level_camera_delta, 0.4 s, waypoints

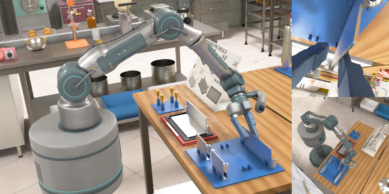R 357 760 1322, 21 66 -72, 96 0 28, 24. Camera 830, -3 39 92, 100 8 0

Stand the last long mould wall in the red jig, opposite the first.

R500508490500500500500
